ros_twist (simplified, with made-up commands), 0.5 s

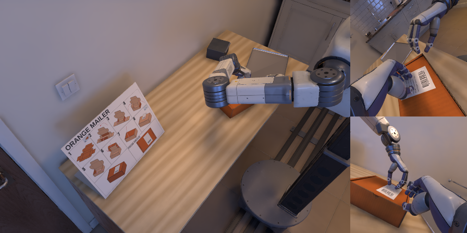R 317 -72 112, 66 15 -74, 75 -17 64, 21, tips 15 28 124, 21 65 125, 4 64 125, -12 65 121, -28 67 109. L 422 -21 99, -7 0 -100, 24 97 -2, 23, tips 11 -29 124, 21 -66 126, 4 -69 128, -13 -67 121, -28 -68 109. Base. Camera 52 971 1103, 40 -48 -78, -77 -64 0

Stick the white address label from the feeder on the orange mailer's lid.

right_twist: {linear: {x: -0.007, y: -0.051, z: -0.003}, angular: {x: 0.01, y: -0.06, z: 0.04}}
right_gripper: {position: 0.021}
right_thumb: {thumb_x: 0.000, thumb_y: 0.000, thumb_z: 0.000}
right_index: {index_x: 0.000, index_y: 0.000, index_z: 0.000}
right_middle: {middle_x: 0.000, middle_y: 0.000, middle_z: 0.000}
right_ring: {ring_x: 0.000, ring_y: 0.000, ring_z: 0.000}
right_little: {little_x: 0.000, little_y: 0.000, little_z: 0.000}
left_twist: {linear: {x: -0.032, y: 0.007, z: 0.006}, angular: {x: 0.00, y: 0.00, z: 0.00}}
left_gripper: {position: 0.023}
left_thumb: {thumb_x: 0.008, thumb_y: 0.003, thumb_z: 0.001}
left_index: {index_x: 0.000, index_y: 0.000, index_z: 0.000}
left_middle: {middle_x: -0.002, middle_y: 0.006, middle_z: -0.004}
left_ring: {ring_x: 0.000, ring_y: 0.000, ring_z: 0.000}
left_little: {little_x: 0.000, little_y: 0.000, little_z: 0.000}
cmd_vel: {linear: {x: 0.000, y: 0.000}, angular: {z: 0.000}}
